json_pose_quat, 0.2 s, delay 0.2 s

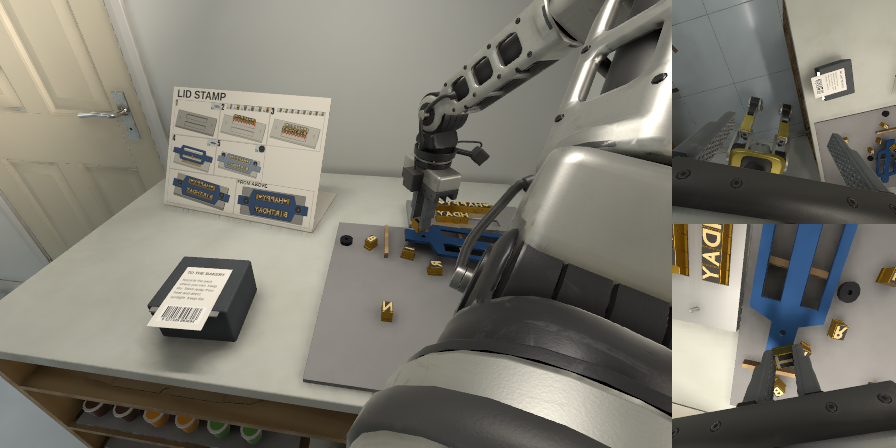R 240 -573 940, 1 1 -100, -81 58 0, 21. L 402 -42 1276, 0 0 -100, 0 -100 0, 110. Base. Head -55 35. Camera 91 -72 1279, 47 -67 -58, -82 -58 0
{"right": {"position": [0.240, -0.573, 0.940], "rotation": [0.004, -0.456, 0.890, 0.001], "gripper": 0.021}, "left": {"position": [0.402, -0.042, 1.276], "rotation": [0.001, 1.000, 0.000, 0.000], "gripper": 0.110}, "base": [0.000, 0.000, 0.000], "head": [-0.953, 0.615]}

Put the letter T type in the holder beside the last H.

{"right": {"position": [0.187, -0.681, 0.939], "rotation": [-0.002, -0.312, 0.950, 0.001], "gripper": 0.012}}
